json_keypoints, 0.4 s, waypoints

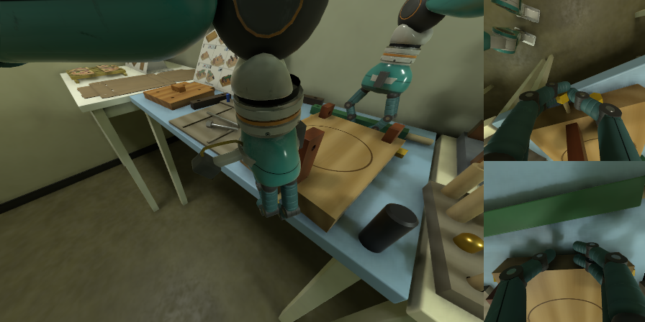R 599 -327 32, -5 6 -100, -79 -62 0, 26, tips 0 -22 145, 12 21 147, -12 21 146. L 354 -42 26, 9 -12 -99, 95 30 5, 2, tips 0 12 144, 12 1 144, -12 -16 146. Base. Head 0 40. Camera 193 0 243, 77 0 -64, 0 -100 0
{"right": {"points": [605.2, -335.2, 151.8, 617.5, -313.2, 32.2, 581.0, -341.7, 32.2], "thumb": [0.0, -22.3, 145.3], "index": [11.5, 21.0, 146.6], "middle": [-11.5, 21.3, 146.4]}, "left": {"points": [342.5, -27.6, 144.7, 364.3, -38.4, 26.6, 343.0, -45.0, 25.4], "thumb": [0.0, 11.9, 144.2], "index": [11.5, 0.8, 144.4], "middle": [-11.5, -15.9, 146.3]}, "base": [0.0, 0.0, 0.000], "head": [0.001, 0.697]}

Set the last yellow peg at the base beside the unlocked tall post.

{"right": {"points": [604.7, -333.9, 151.1, 617.0, -311.6, 31.6, 580.1, -340.2, 31.6], "thumb": [0.0, -22.1, 145.2], "index": [11.5, 20.5, 146.2], "middle": [-11.5, 22.5, 147.0]}, "left": {"points": [343.5, -27.7, 145.6, 366.6, -38.6, 27.7, 343.1, -45.7, 26.4], "thumb": [0.0, 13.8, 144.5], "index": [11.5, -1.3, 144.6], "middle": [-11.5, -17.8, 146.5]}, "base": [0.4, 0.4, 0.000], "head": [0.002, 0.697]}
